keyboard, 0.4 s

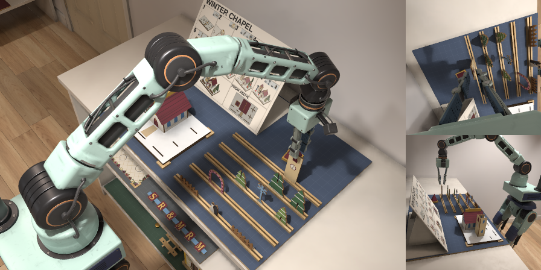R 262 923 718, 0 100 0, -75 0 -66, 22. Base. Camera 1914, 0 77 64, 100 0 0

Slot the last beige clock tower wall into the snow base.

> f11 j1
